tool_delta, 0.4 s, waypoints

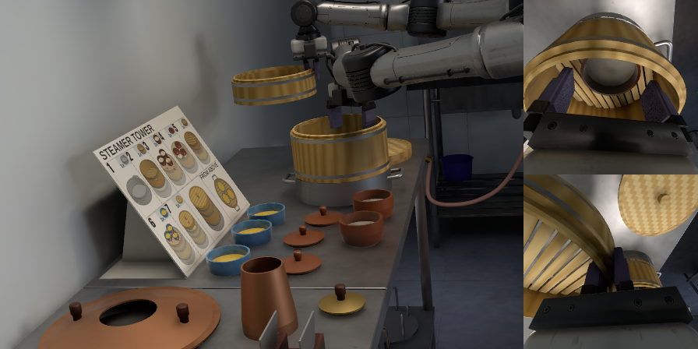R 102 304 2025, 0 100 0, 100 0 -1, 13. L 174 397 1774, 0 100 0, 69 0 -72, 94. Base. Camera 557, -3 27 96, 99 13 0

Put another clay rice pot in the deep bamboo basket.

R500499499501500500487 L465529440500500508500 B500500500
